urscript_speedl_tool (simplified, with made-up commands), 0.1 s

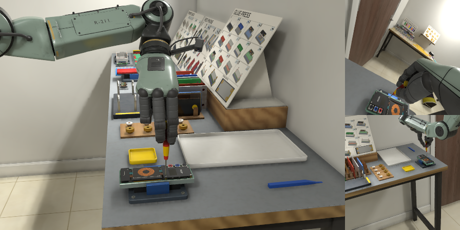R -14 288 659, 1 99 -11, 1 -11 -99, 1, tips 22 45 148, 31 66 150, 8 62 149, -14 51 70. Base. Camera 425, 0 35 94, 100 0 0

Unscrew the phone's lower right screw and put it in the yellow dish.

speedl(in_tool([-0.004, 0.000, 0.004, 0.01, 0.12, -1.04]), a=5)
rq_move(255)
set_thumb([0.000, 0.000, 0.000])
set_index([0.000, 0.000, 0.000])
set_middle([0.000, 0.000, 0.000])
set_ring([0.000, 0.000, 0.000])
set_base([0.000, 0.000, 0.00])
